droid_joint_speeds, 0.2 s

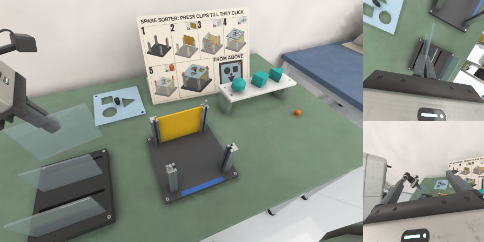R joints 42 73 54 139 -60 81 49, 211 -233 523, 76 64 -7, 61 -75 -25, 110. L joints 72 56 -58 117 -87 93 -15, 406 183 192, 9 -28 -96, -96 -29 0, 4. Torso joints 388. Base. Head -14 48. Camera 117 -19 459, 65 -16 -74, -24 -97 0

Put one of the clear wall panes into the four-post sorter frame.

[0.00, 0.00, 0.00, 0.00, 0.00, 0.00, 0.00, 0.00, 0.31, -0.34, 0.01, 0.15, -0.05, 0.21, 1.16, 1.00, 0.000, 0.000, 0.000, 0.00, 0.00, 0.00]
